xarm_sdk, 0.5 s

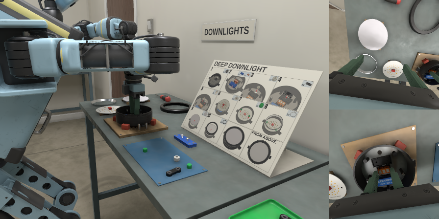R 396 -59 59, 0 1 -100, 9 -100 -1, 33. L 465 257 188, 0 0 -100, 0 -100 0, 110. Base. Camera 142 -955 335, 38 88 -28, 92 -39 1
right.set_servo_cartesian([396.2, -58.9, 58.9, -179.5, 0.0, 5.4])
right.set_gripper_position(251)
left.set_servo_cartesian([464.8, 256.9, 187.9, 180.0, 0.0, 0.0])
left.set_gripper_position(850)
base.move(0.0, 0.0, 0.0)

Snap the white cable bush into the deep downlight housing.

right.set_servo_cartesian([401.3, -136.7, 99.4, -179.6, 0.0, -5.9])
right.set_gripper_position(229)
left.set_servo_cartesian([464.7, 256.9, 187.9, 180.0, 0.0, 0.0])
base.move(-0.2, -0.2, 0.0)
